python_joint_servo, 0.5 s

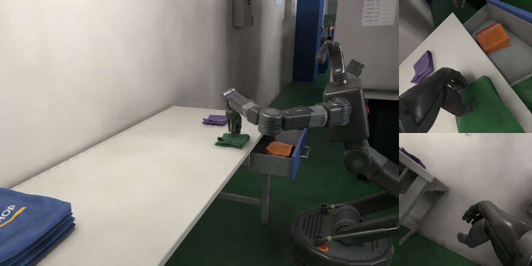R joints 49 111 -99 124 -85 -57 165, 367 -469 739, 71 2 -71, 71 0 71, 34, tips 15 22 124, 21 72 126, 4 72 125, -12 71 122, -27 74 109. L joints 104 44 -80 86 107 -82 -46, 555 194 828, -1 21 -98, -4 98 21, 44, tips 15 -17 124, 21 -77 125, 4 -76 126, -12 -77 122, -27 -79 109. Torso joints 129. Base. Camera 67 1734 1405, 39 -86 -33, -92 -40 -3
right.servo_j([0.848, 1.940, -1.729, 2.165, -1.491, -0.988, 2.887])
right.gripper.move(0.034)
right.move_thumb(0.015, 0.022, 0.124)
right.move_index(0.021, 0.072, 0.126)
right.move_middle(0.004, 0.072, 0.125)
right.move_ring(-0.012, 0.071, 0.122)
right.move_little(-0.027, 0.074, 0.109)
left.servo_j([1.808, 0.775, -1.390, 1.496, 1.863, -1.434, -0.803])
left.gripper.move(0.044)
left.move_thumb(0.015, -0.017, 0.124)
left.move_index(0.021, -0.077, 0.125)
left.move_middle(0.004, -0.076, 0.126)
left.move_ring(-0.012, -0.077, 0.122)
left.move_little(-0.027, -0.079, 0.109)
torso.move(0.129)
base.move(0.000, 0.000, 0.000)

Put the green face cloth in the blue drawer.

right.gripper.move(0.035)
right.move_thumb(0.015, 0.023, 0.124)
right.move_ring(-0.012, 0.071, 0.121)
left.servo_j([1.795, 0.780, -1.391, 1.499, 1.857, -1.425, -0.810])
left.move_index(0.021, -0.076, 0.125)
left.move_ring(-0.012, -0.076, 0.122)
